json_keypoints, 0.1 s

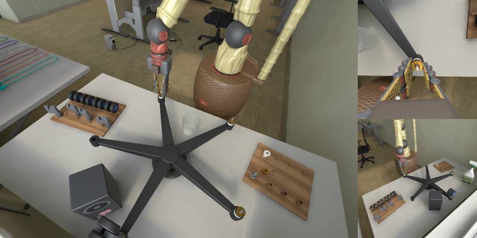R 463 -103 148, 0 0 -100, 37 -93 0, 25. Base. Camera 851 361 679, -48 -41 -78, -70 71 6
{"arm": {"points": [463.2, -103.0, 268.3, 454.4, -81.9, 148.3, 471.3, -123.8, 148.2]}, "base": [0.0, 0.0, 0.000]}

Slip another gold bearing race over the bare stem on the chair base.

{"arm": {"points": [463.6, -103.2, 267.7, 451.8, -75.1, 147.8, 474.3, -130.9, 147.6]}}
